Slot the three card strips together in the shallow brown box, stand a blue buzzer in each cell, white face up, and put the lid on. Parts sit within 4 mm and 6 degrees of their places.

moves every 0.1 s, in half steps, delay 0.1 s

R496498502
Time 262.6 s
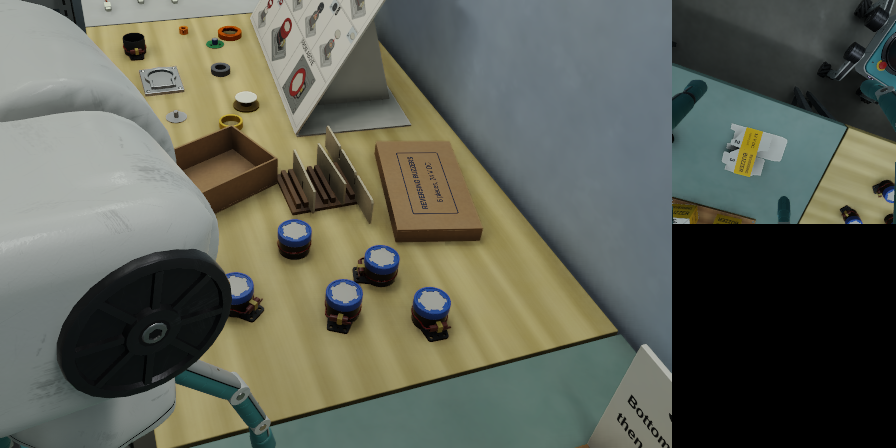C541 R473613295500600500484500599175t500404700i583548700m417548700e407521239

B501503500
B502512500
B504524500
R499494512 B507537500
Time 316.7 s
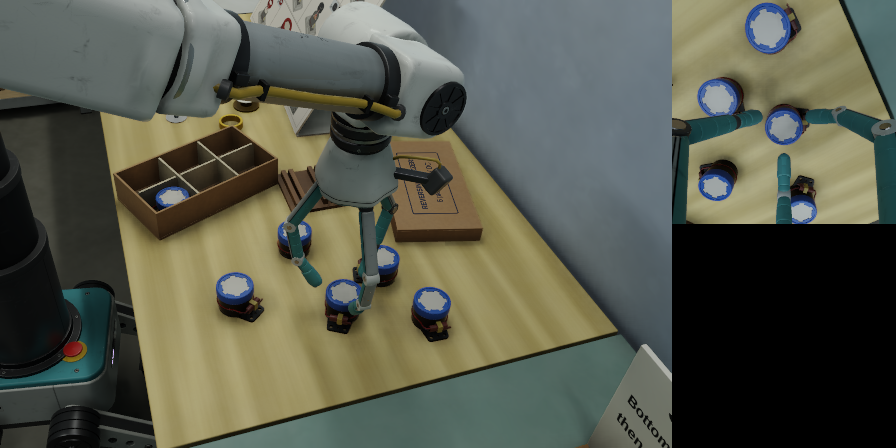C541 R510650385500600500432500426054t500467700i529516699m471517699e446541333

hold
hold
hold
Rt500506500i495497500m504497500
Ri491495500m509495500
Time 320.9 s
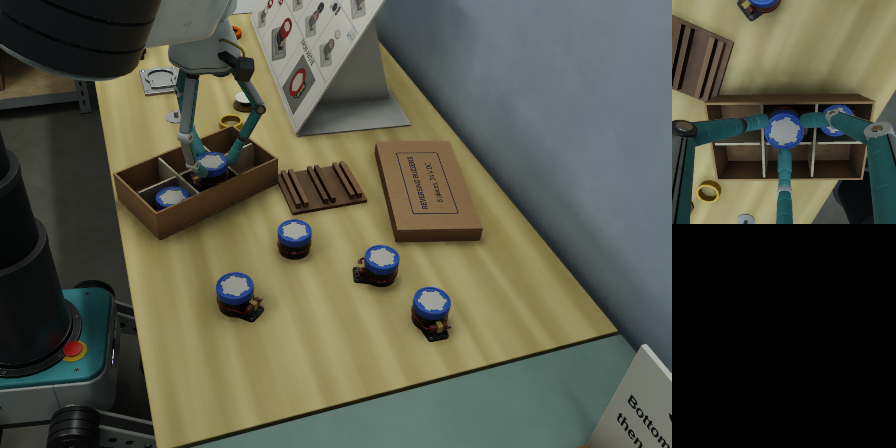C541 R465645436500600500402500480038t500475699i522513699m478513699e460548351

hold
R496500502t500512497i483490494m518491494
hold
R498498501
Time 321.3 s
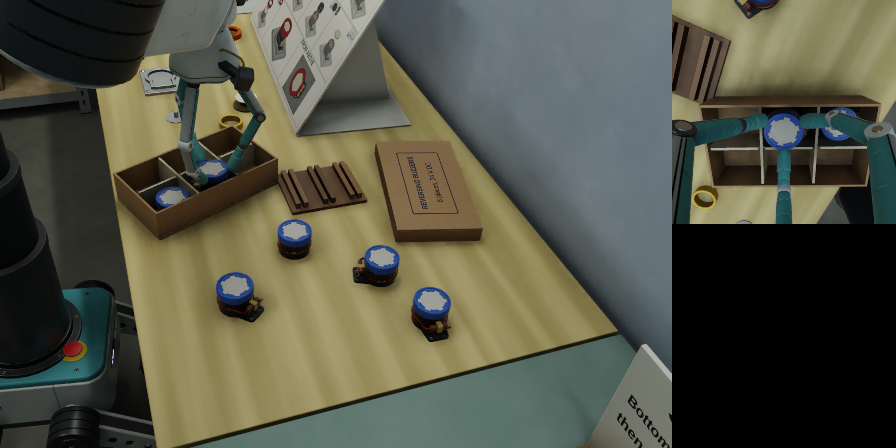C541 R465647436500600500402500480038t500474699i521513699m478513699e460550351

hold
Rt500506499i491495498m509495498
Rt500499500i499500500m500500501
Ri501500500m499500500
Rt500498500i501501500m499501500
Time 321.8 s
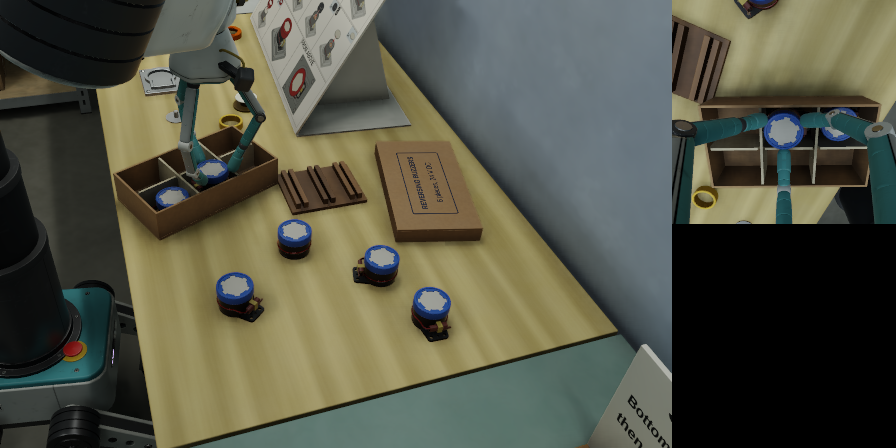C541 R465647436500600500402500480041t500473699i522514699m476513700e460550351

Rt500498500i502501500m499501499
hold
Rm499501500
Ri501500500m499501500
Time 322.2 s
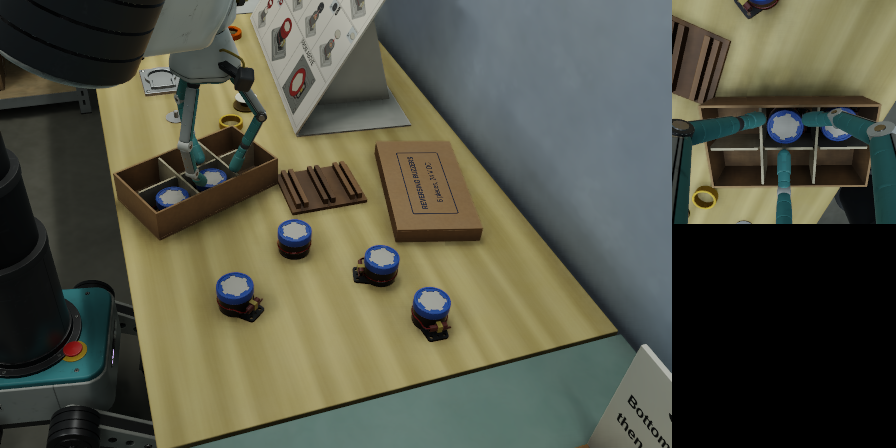C541 R465647436500600500402500480045t500471699i525515699m475515699e460550351

R498492501t500499500i501500500m499501500
R498480501i502500500
R512468493500498500500m499500500
R536462478500494500500
R567468459500488500500
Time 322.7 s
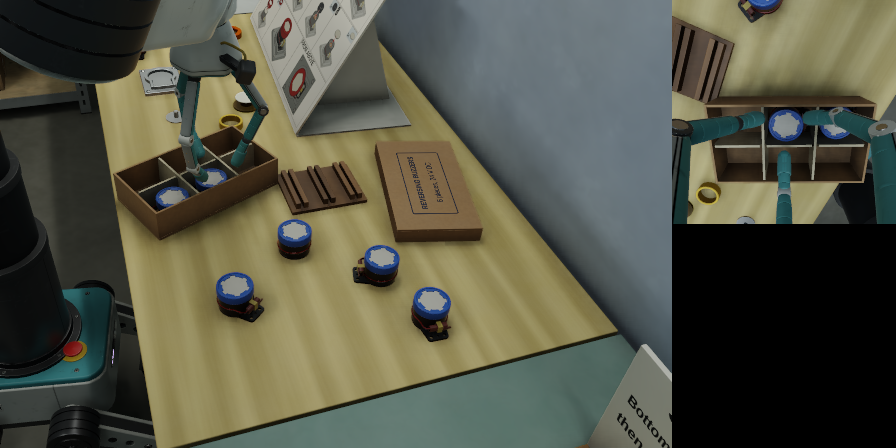C541 R466644435500600500402500479048t500470699i526515699m474515699e460548350

R592478443500482500500
R607488433500480500500
R614492429499478498500e482476471
R616492428499478498500e489474479
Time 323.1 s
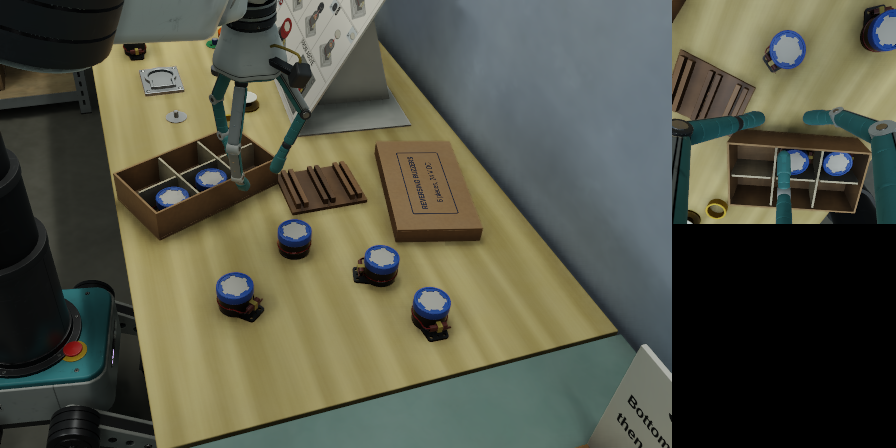C541 R482640425499600500405499469048t500470699i526515699m474515699e457544345

R616492428499476498500
R616494428499476498500
R614494429501476497500
R609496432501478497500
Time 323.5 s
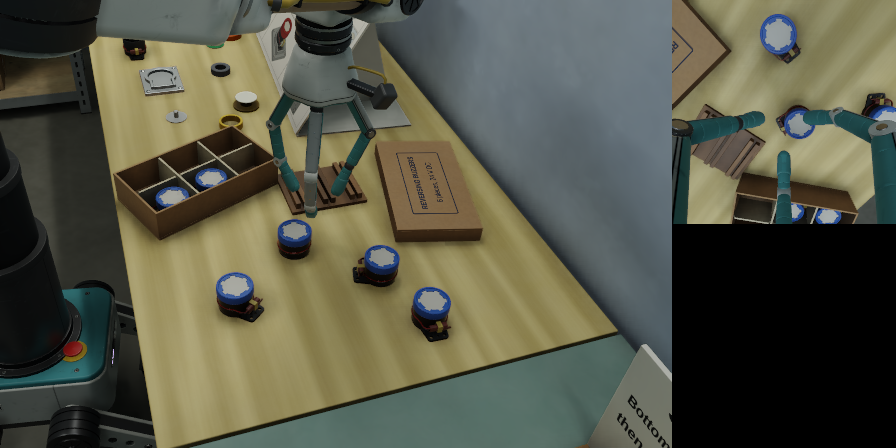C541 R502640413500600500410500456048t500470699i526515699m474515699e456540342

R603500438499480498500
R583506451499484498500
R555514468499490498500
R527516483499494498500
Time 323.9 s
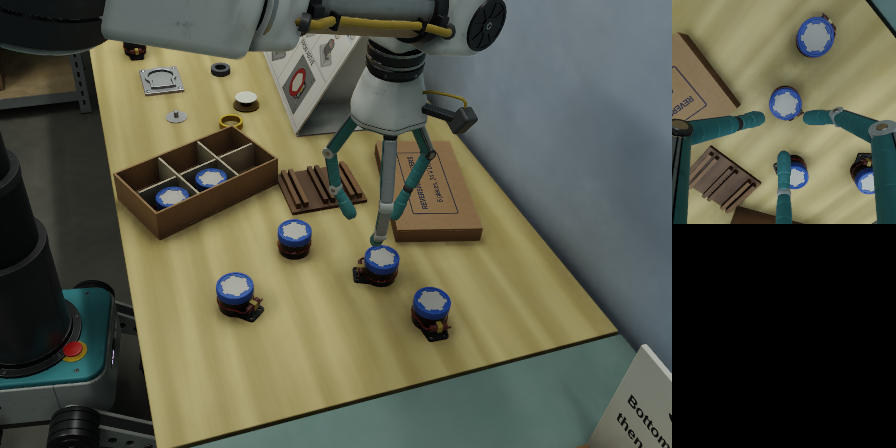C541 R519640403500600500415500447048t500470699i526515699m474515699e457540344

R508510493
hold
hold
hold
R496506502t500497500i502502500m497502500
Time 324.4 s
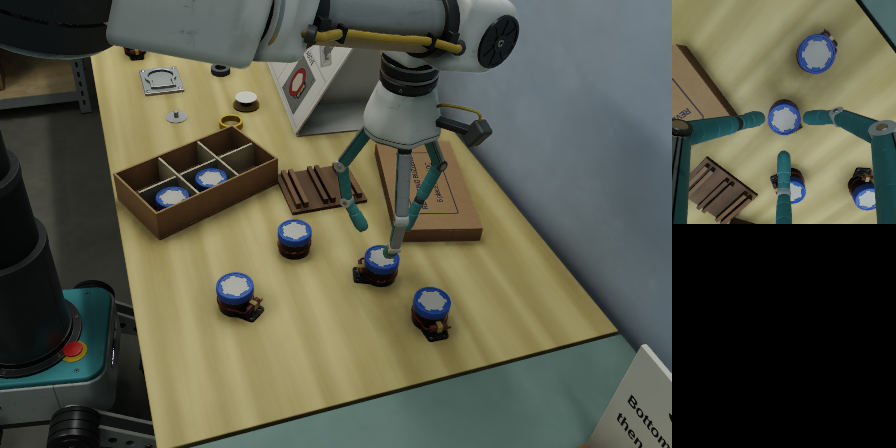C541 R522642401500600500416500445048t500470699i526515699m474515699e458541345

R496516502
R496534502
R498542501
R498542501i501500500
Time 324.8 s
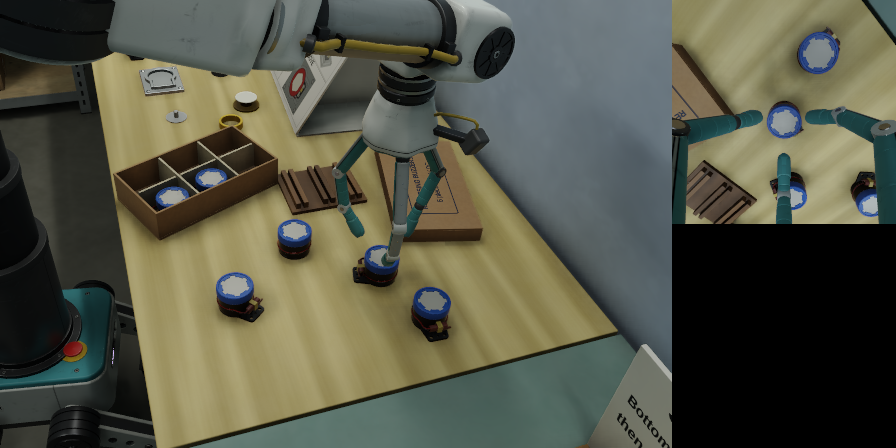C541 R522646401500600500416500445053t500467699i528517699m471517699e458543346

R499532503
R497516504
R496506502
hold
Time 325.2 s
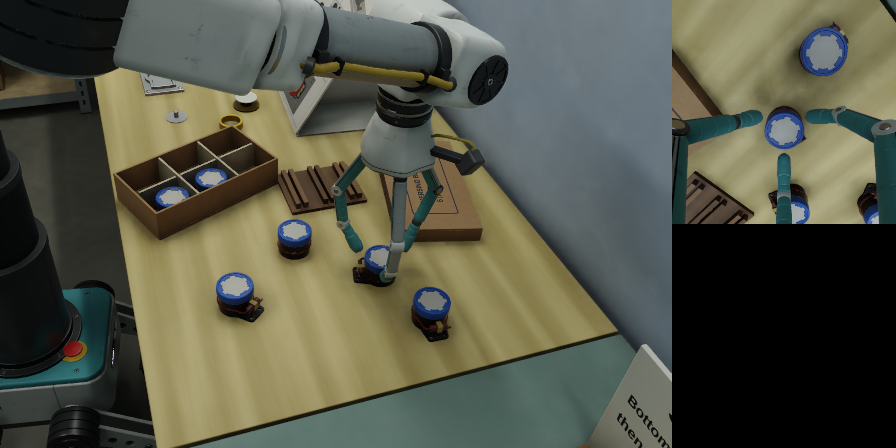C541 R522652401500600500416500445054t500467699i529517699m471517699e458546347

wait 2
Rt500502500i498499500m502499500
Rt500508500i493496500m507496500
Rt500502500i497499500m502499500
Rt500506499i491495498m508495498
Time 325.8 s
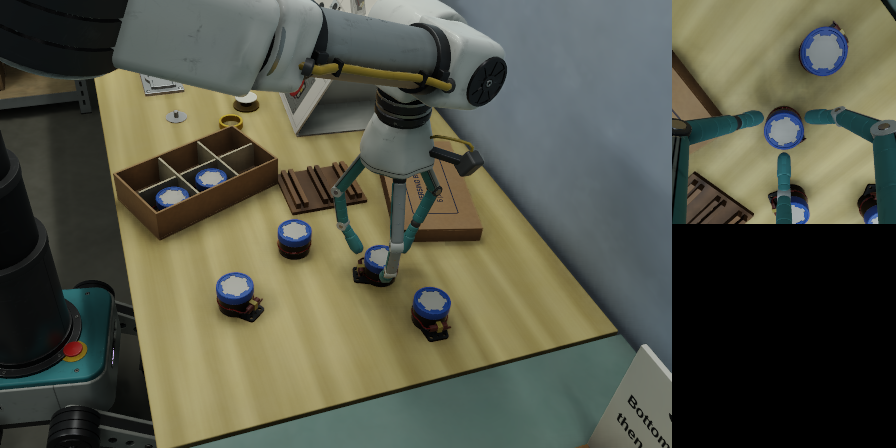C541 R522652401500600500416500445048t500470699i527515699m473515699e458546347

Rt500503500i497498500m502499500
Ri497498501m503498501
Ri496498499m504498499
Rt500507498i489493496m511493497
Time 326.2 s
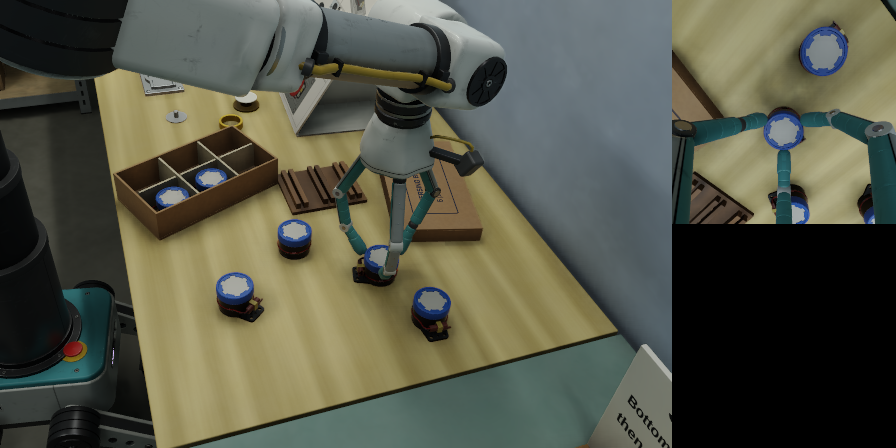C541 R522652401500600500416500445041t500473699i523513700m476514699e458546347

Rt500513496i482490494m517490494
Ri484491495
hold
R497486504t500511497i484490495
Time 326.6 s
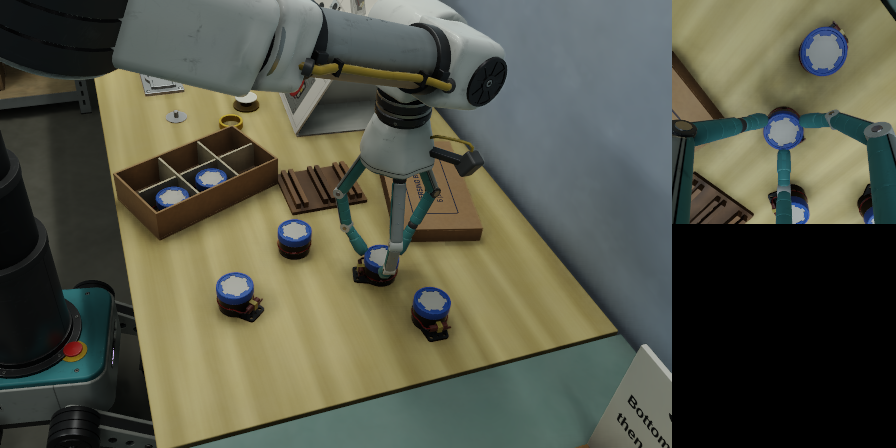C541 R522652401500600500416500445038t500474699i521513699m477513699e458546347

R497470504
R497442504
R492422507500498500500
R472424529500490500500
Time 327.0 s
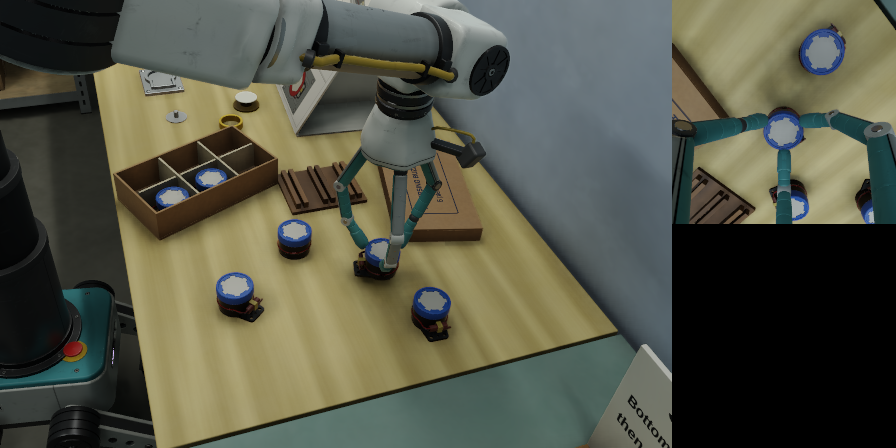C541 R522648401500600500416500445038t500474699i521513699m478513699e458544346

R447442554500482500500
R424466578500474500500e505482502
R412482590498470501500e509492509
R406492596498466501500e513498516
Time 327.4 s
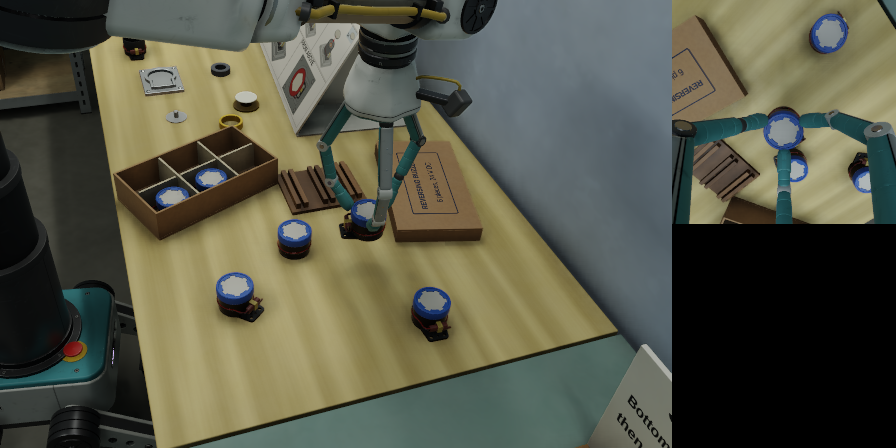C541 R515638408501600500421501438038t500474699i521513699m478513699e457540344

R406496599501466502500e517506523
R405498597501466502500
R405498597501466502500
R405498597501466502500
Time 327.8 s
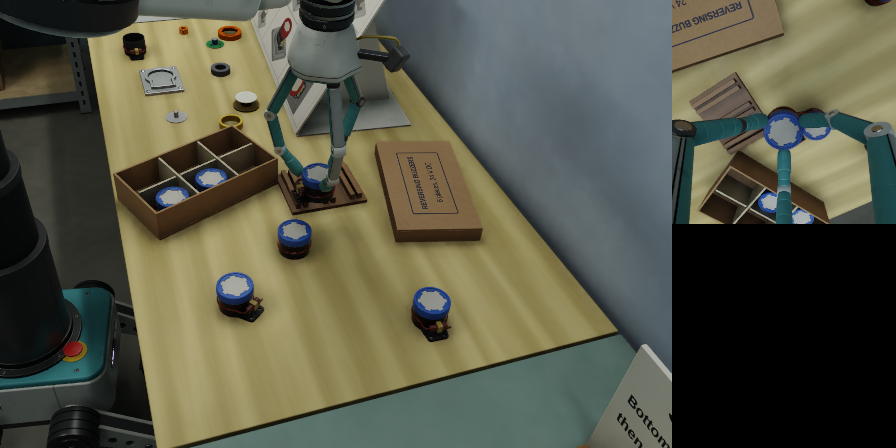C541 R499637424501600500435500424038t500474699i521513699m478513699e460540348

R405498597500468500500
R405498597500468500500
R406498596500468500500
R413500588501470502500
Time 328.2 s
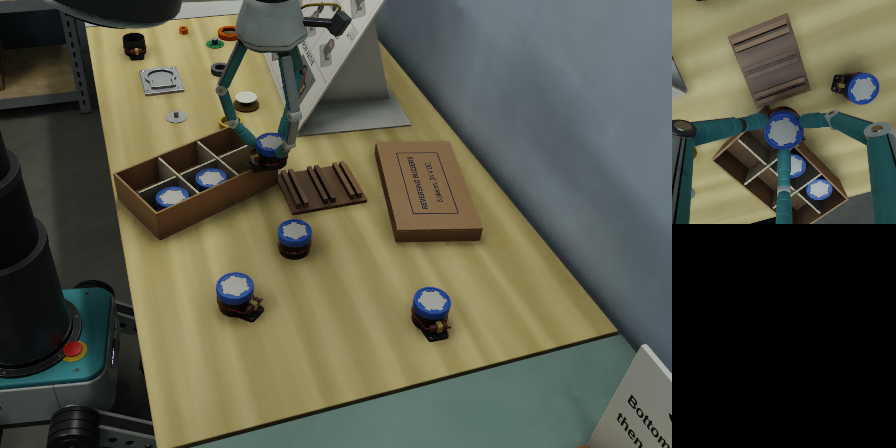C541 R483637441501600500451501413038t500474699i521513699m478513699e466542357

R424502578501472502500
R445506557501480502500
R464510538500488500500
R482510517500494500500
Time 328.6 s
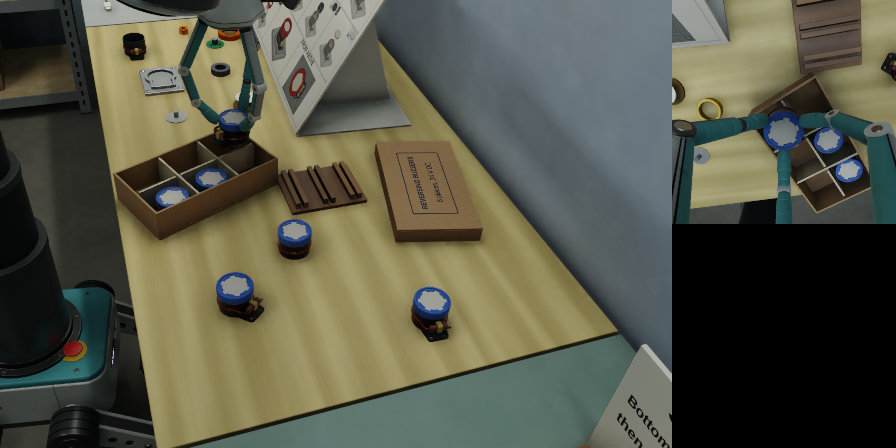C541 R470638454500600500467500406038t500474699i521513699m478513699e470545368

hold
R496500502
hold
hold
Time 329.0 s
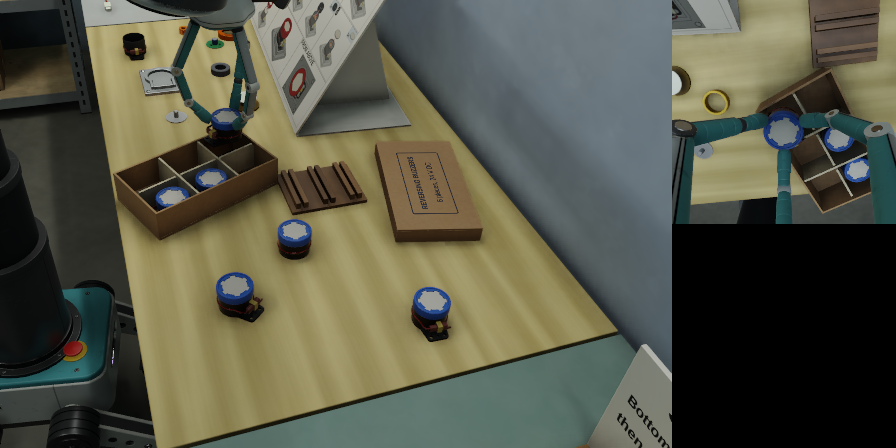C541 R468639456500600500469500405038t500474699i521513699m478513699e471546370

R501506502e499498498
R500514500499502498500
R500524500
R498530501
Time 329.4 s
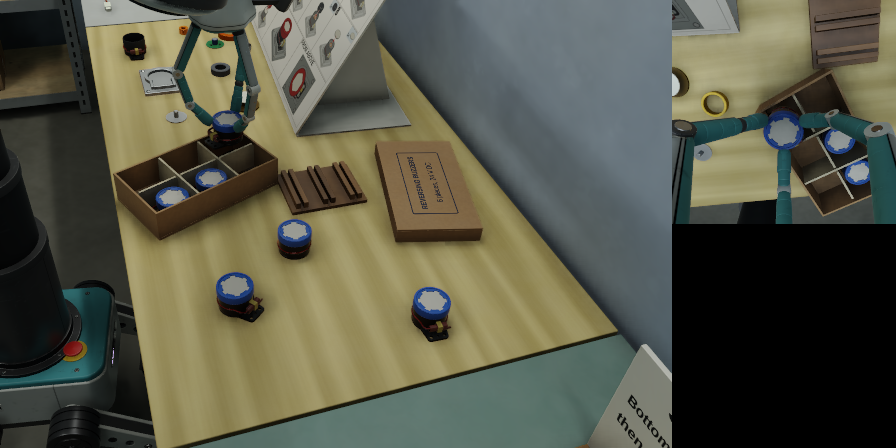C541 R468641456500600500469500405038t500474699i521513699m478513699e471546370

R498530501
R498526501
R496516502
hold
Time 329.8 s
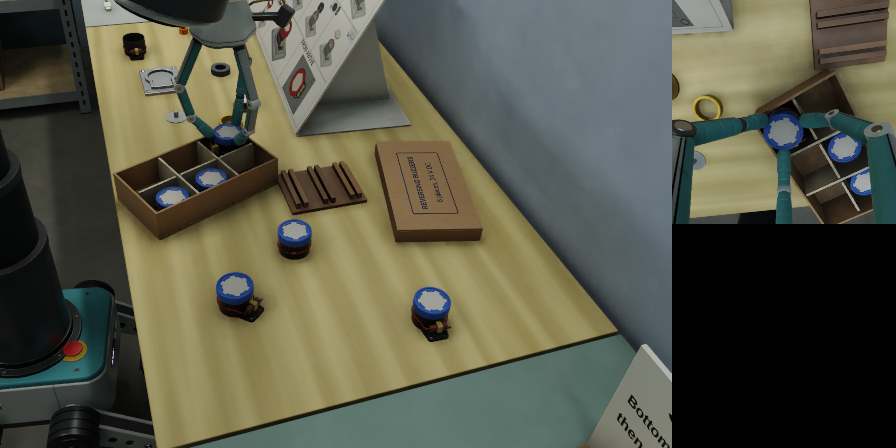C541 R468646456500600500469500405038t500474699i521513699m478513699e471549371

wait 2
Rt500508498i488493496m512493496
Rt500503499i496497499m504498499
Rt500499500i501500500m499500500
Rt500499500i501501500m499501500
Rt500498500i501501500m498501500
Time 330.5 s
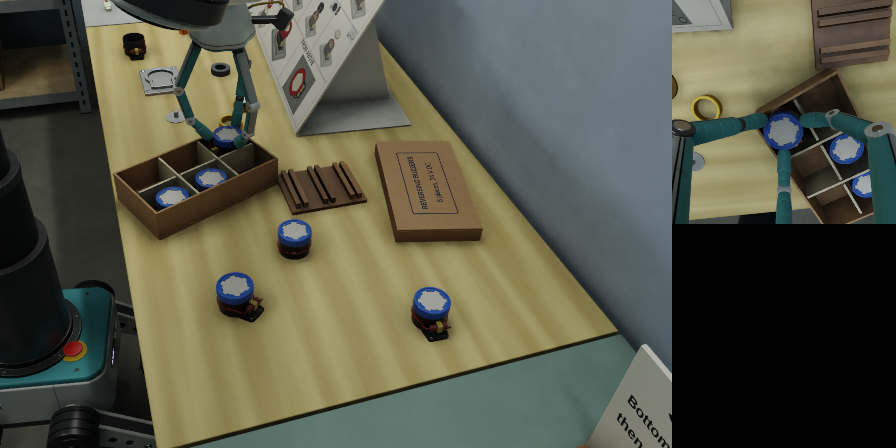C541 R468647456501600500469500405041t500473699i523513699m476514699e471549371

Ri501501500
R499496503
R498486501i502501500
R501474497t500499500i502501500m499500500
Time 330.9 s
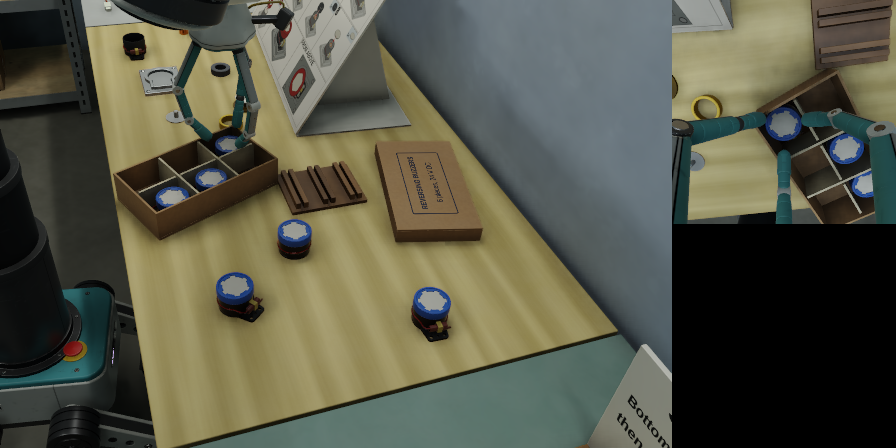C541 R468646456501600500468500405045t500471699i524514699m475515699e471549371

R513466477500506500500
R526466452500512500500i501500500m499501500
R544474422500520500500
R555484400500524500500
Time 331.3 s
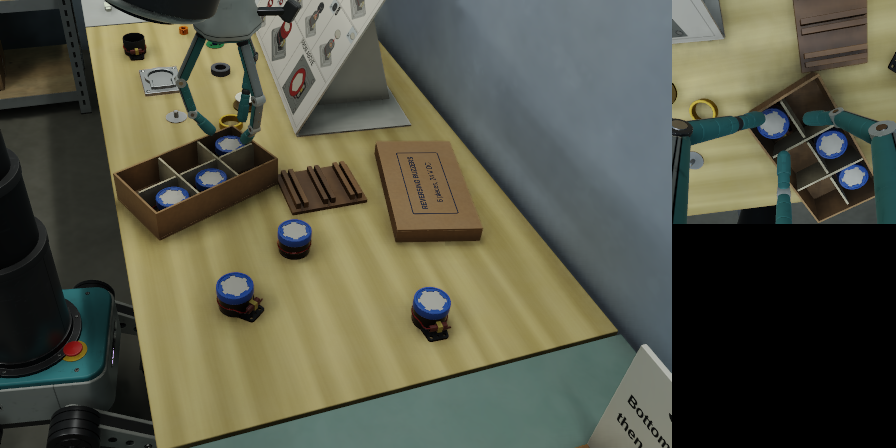C541 R471641452501600500465500406047t500470699i526515699m474515699e470547367

R563490389500526500500e451472406
R564492386500528500500
R565492388500528500500
R563494389498528501500
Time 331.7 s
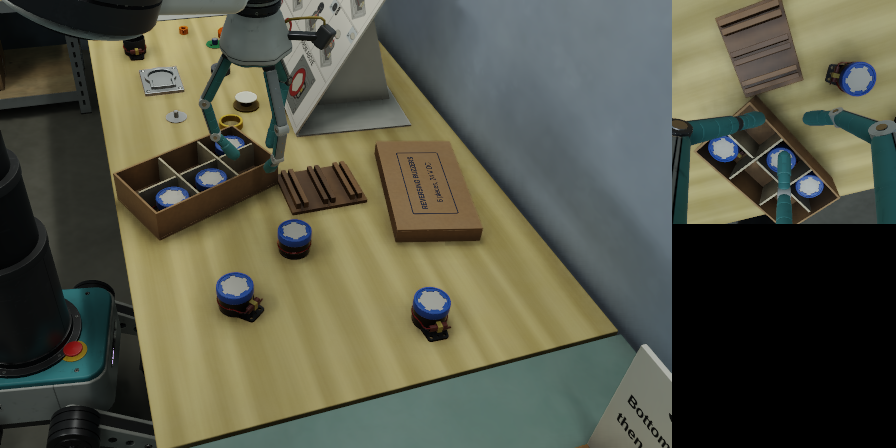C541 R482640433500600501450501413047t500470699i526515699m474515699e462542352

R559498398498526501500
R551504409500522500500
R536512435500516500500
R520516462
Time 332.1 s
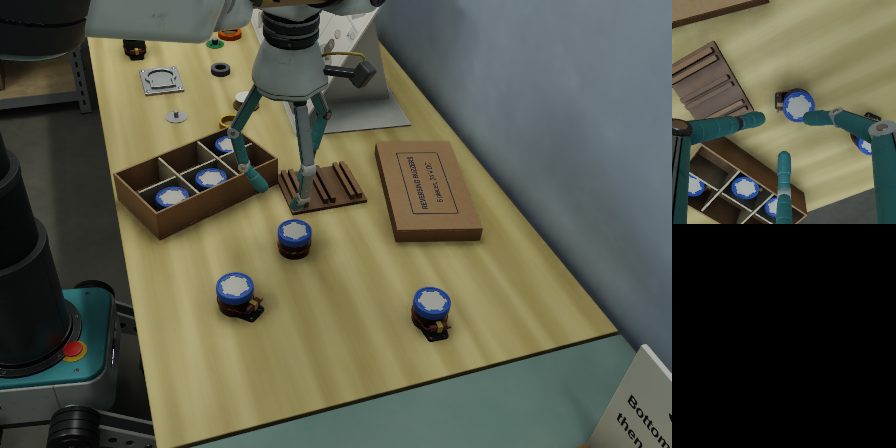C541 R492640415500600501438500422047t500470699i526515699m474515699e454540341

R508512485499504498500
R503506496
hold
hold
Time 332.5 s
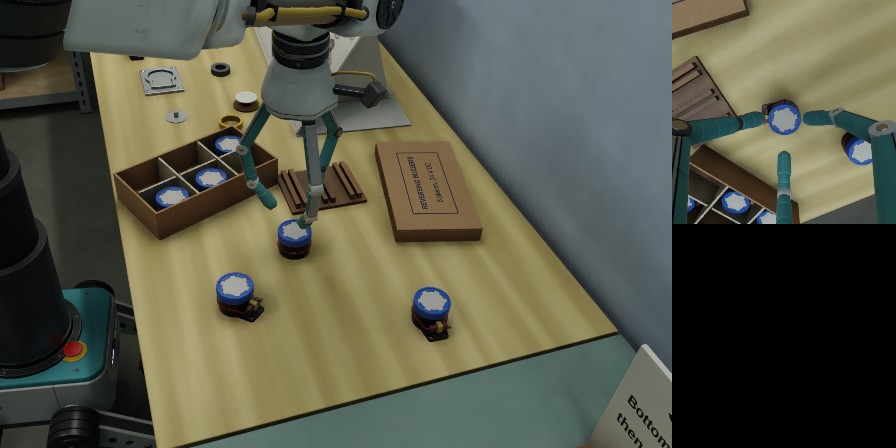C541 R494642412500600500436500423047t500470699i526515699m474515699e452540339

hold
R496506502t500496500i503502500m497501500
R496516502
R496532502
R496544502
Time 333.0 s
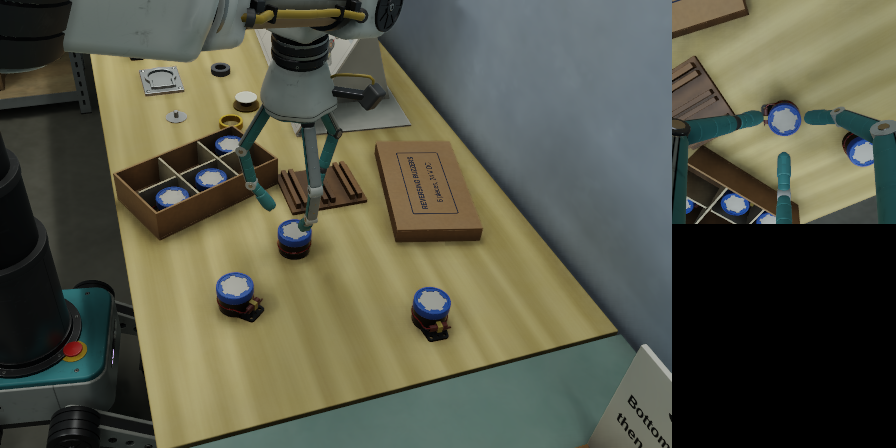C541 R494644412500600500436500423053t500467699i528516699m472516699e452541339

R496542502
R496534502
hold
hold
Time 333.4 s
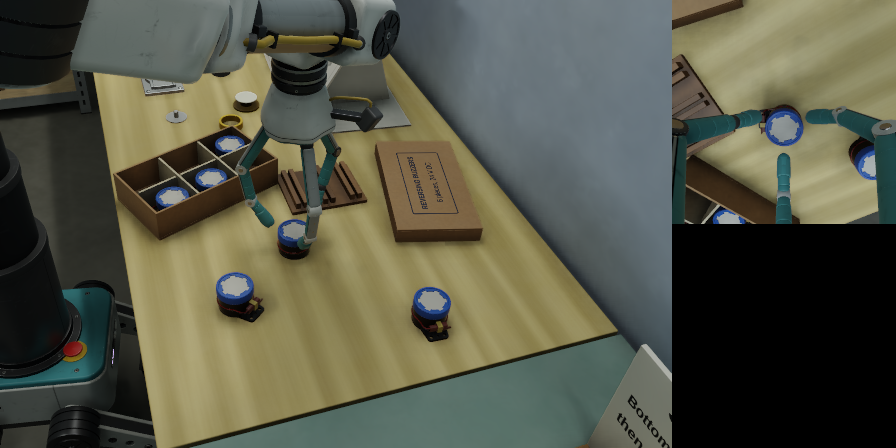C541 R494651412500600500436500423054t500466699i529517699m471516699e453544340

R499500503
hold
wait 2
Rt500504500i496497500m504498500
Rt500510500i492495500m509495500
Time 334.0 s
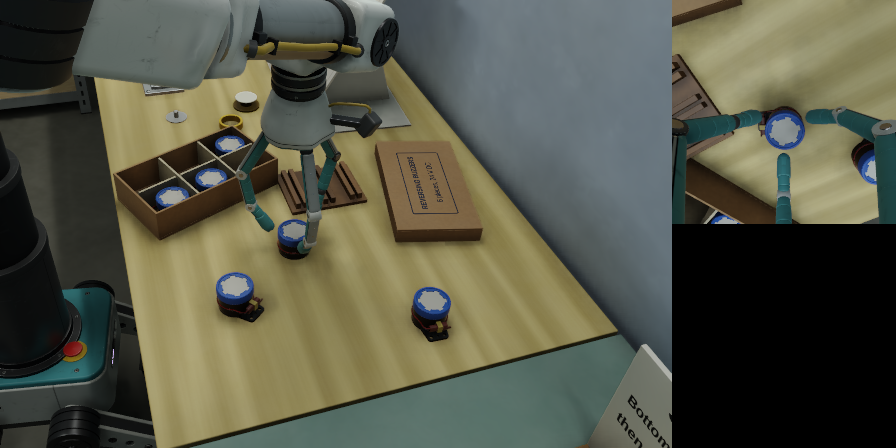C541 R494652412500600500436500423054t500466699i529517699m471516699e453544341

Rt500502500i496498499m504498499
Rt500507499i490494498m510495498
Rt500510497i485491495m515492495
Rt500513497i483491495m516491495
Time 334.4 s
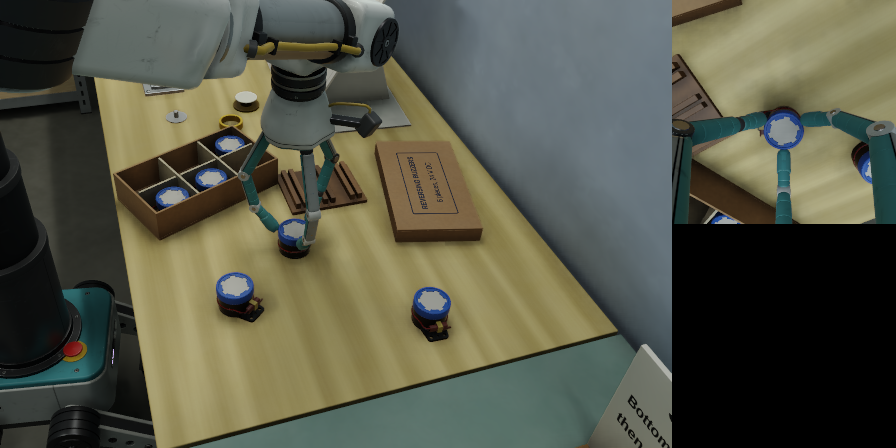C541 R494652412500600500436500423042t500472699i523513699m477513699e453544341

R498490501e502490499
R498478501
R496456502i484491495
R495430503498498501500
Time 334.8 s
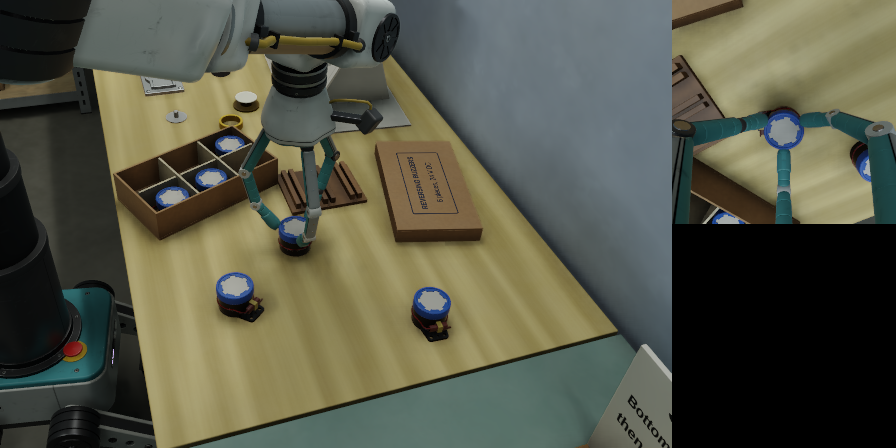C541 R494650412500600500436500423039t500474698i522513699m478513698e453543341

R490420510498484501500
R476432522498458501500
R462456534500432500500
R452478542500416500500
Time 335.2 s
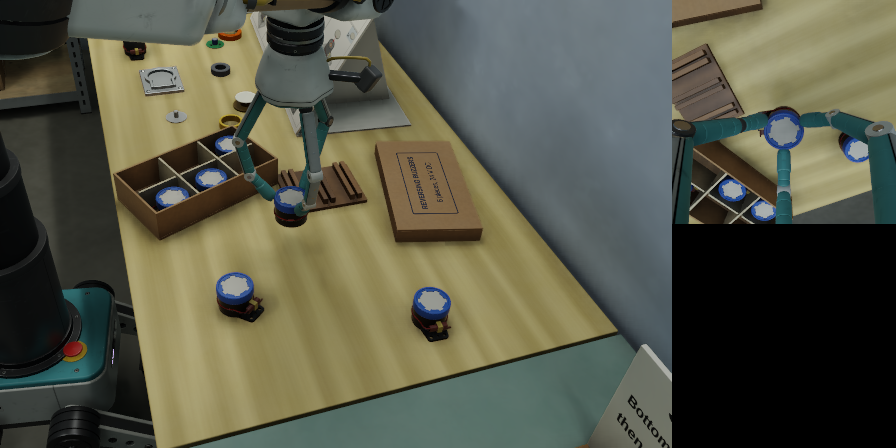C541 R492639414500600500447500415039t500474698i522513699m478513698e453539339

R450490545500408500500
R448496546500406500500e515494515
R447498549501406502500
R448498546500406500500
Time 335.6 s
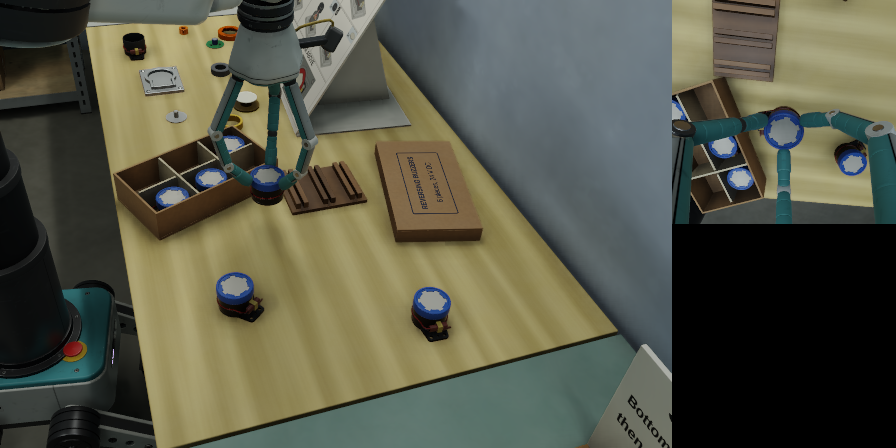C541 R484637421500600500498500400039t500474698i522513699m478513698e455538341

R448498546500406500500
R447498545500406500500
R448498546501406502500
R448498546501406502500
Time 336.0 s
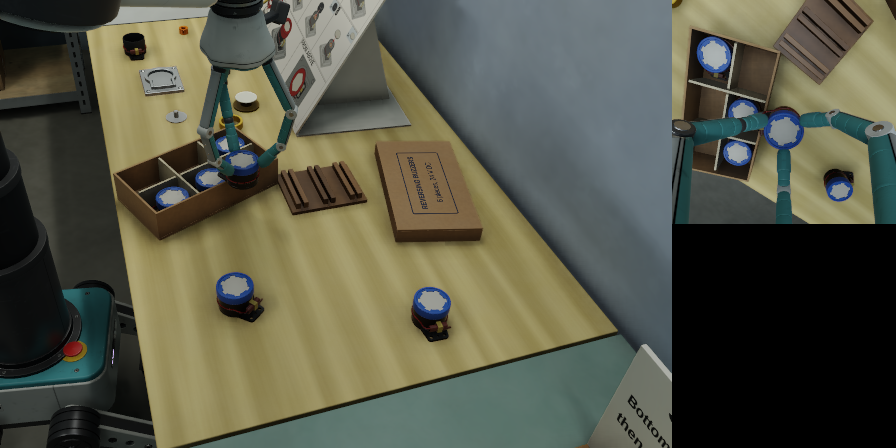C541 R475637429500600500552500415039t500474698i522513699m478513698e458538345

R448498546500406500500e523496531
R448498546500406500500e526492536
R446498547500406500500
R448498546500406500500
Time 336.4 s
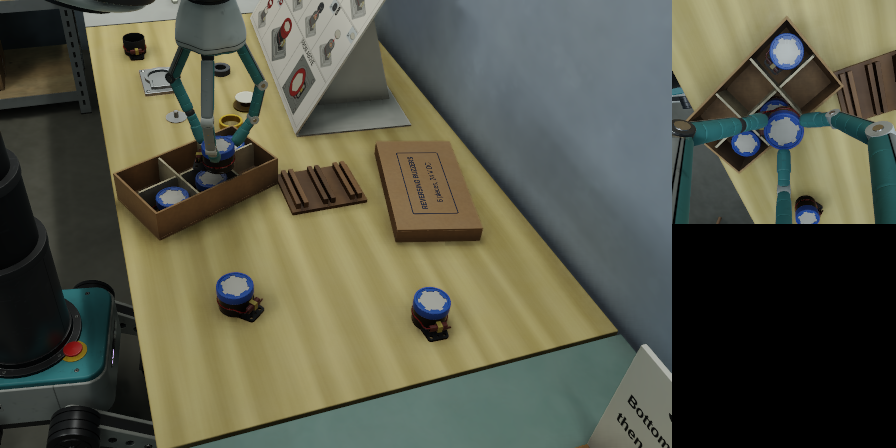C541 R466637436500600500589500455039t500474698i522513699m478513698e463537351

R449498544500410500500t500510498m516492496
R456498540500418500500
R463502532500436500500
R476510522500456500500
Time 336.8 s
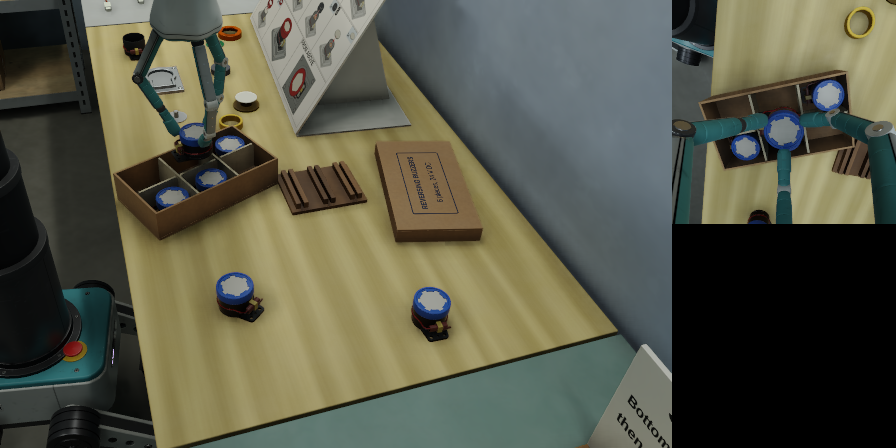C541 R458637443500600500600500506039t500474698i522513699m478513699e468537359

R484512513500476500500
hold
R495502503500496500500
hold
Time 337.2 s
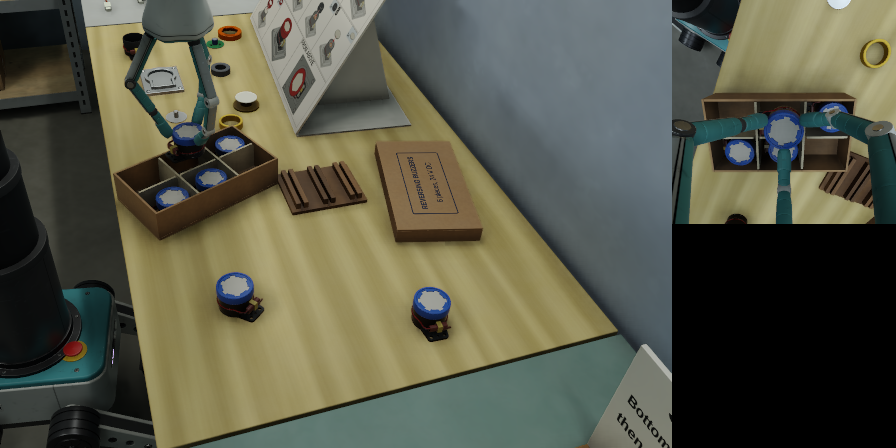C541 R456639445500600500598500521039t500474699i522513699m478513699e469538363

hold
hold
R501506502
R501516502
R501526502
